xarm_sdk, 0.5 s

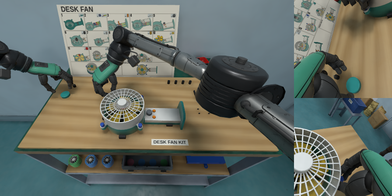R 510 153 84, -2 -1 -100, -48 88 0, 5, tips 15 36 125, 24 55 125, 6 57 125, -10 43 56, -22 42 51. L 567 381 60, 0 0 -100, -49 87 0, 51, tips 14 -14 125, 23 -80 126, 6 -80 126, -10 -40 66, -22 -39 59. Base. Head 0 40. Camera 149 0 469, 66 0 -75, 0 -100 0
right.set_servo_cartesian([509.8, 152.5, 83.7, -179.7, -1.2, -151.2])
right.set_gripper_position(42)
right.move_thumb(15.1, 35.9, 124.5)
right.move_index(24.3, 54.6, 125.5)
right.move_middle(6.2, 56.7, 125.4)
right.move_ring(-10.1, 42.8, 55.7)
right.move_little(-21.9, 42.0, 50.9)
left.set_servo_cartesian([566.8, 381.4, 60.3, -179.8, -0.1, -150.8])
left.set_gripper_position(448)
left.move_thumb(14.5, -14.3, 124.6)
left.move_index(23.4, -79.8, 125.7)
left.move_middle(6.3, -80.0, 125.8)
left.move_ring(-10.2, -40.1, 66.0)
left.move_little(-21.6, -39.1, 59.2)
base.move(0.0, 0.0, 0.0)
head.move(0.2, 40.0)

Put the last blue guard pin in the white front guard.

right.set_servo_cartesian([510.4, 151.7, 79.8, -179.7, -1.2, -151.2])
right.set_gripper_position(0)
right.move_thumb(16.1, 41.8, 122.5)
right.move_index(23.1, 50.6, 124.6)
right.move_middle(6.2, 53.7, 124.4)
right.move_ring(-10.3, 43.1, 56.2)
right.move_little(-21.5, 42.0, 50.9)
left.set_servo_cartesian([567.2, 381.6, 60.2, -179.8, -0.1, -150.8])
left.set_gripper_position(450)
left.move_thumb(14.6, -14.1, 124.6)
left.move_index(23.4, -80.0, 125.8)
left.move_middle(6.3, -80.1, 125.8)
left.move_ring(-10.2, -40.0, 66.0)
left.move_little(-21.3, -39.1, 58.6)
base.move(0.2, 0.0, 0.0)
